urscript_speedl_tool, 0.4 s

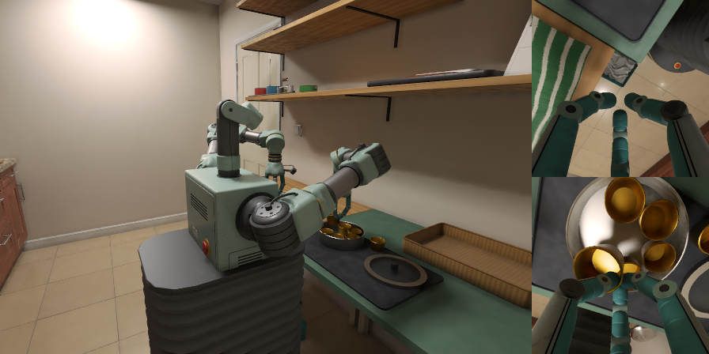R 297 420 1060, 0 100 -1, 43 0 -90, 1, tips 0 -10 147, 6 4 146, -7 4 146. L 40 366 1178, 0 100 0, 2 0 -100, 12, tips 0 14 147, 12 -7 147, -12 -7 147. Base. Camera 546, 0 24 97, 100 -1 0

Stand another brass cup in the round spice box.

speedl(in_tool([0.044, -0.066, 0.016, 0.01, 0.00, -0.15]), a=5) # right
rq_move(255) # right
set_thumb([0.003, 0.002, 0.000]) # right
set_index([0.001, -0.003, 0.001]) # right
set_middle([-0.003, 0.000, 0.003]) # right
speedl(in_tool([-0.001, 0.000, 0.000, 0.00, 0.00, 0.00]), a=5) # left
rq_move(233) # left
set_thumb([0.000, 0.000, 0.000]) # left
set_index([0.000, 0.000, 0.000]) # left
set_middle([0.000, 0.000, 0.000]) # left
set_base([0.000, 0.000, 0.000])
